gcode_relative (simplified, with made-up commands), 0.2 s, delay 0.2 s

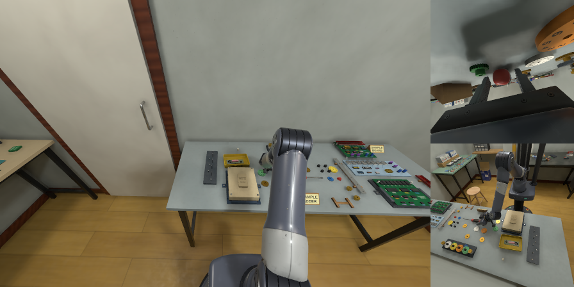R 552 -292 821, 0 -81 -58, 100 0 0, 56. Base. Camera 27 154 1505, 77 1 -64, 2 -100 0

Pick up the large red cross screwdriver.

G91 G1 X0.0 Y0.0 Z0.0 A0.0 B0.0 C0.2 S56.4
